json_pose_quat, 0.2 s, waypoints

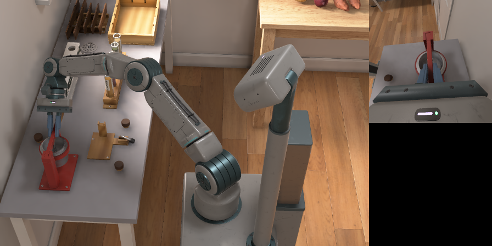R 619 -207 162, 2 71 -71, 100 -3 0, 12. Base. Camera 109 1110 1598, 3 -69 -72, -100 -4 -1
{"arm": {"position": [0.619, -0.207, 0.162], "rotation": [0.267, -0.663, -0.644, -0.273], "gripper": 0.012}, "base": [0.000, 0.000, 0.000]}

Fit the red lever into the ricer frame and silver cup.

{"arm": {"rotation": [0.267, -0.663, -0.643, -0.274], "gripper": 0.036}}
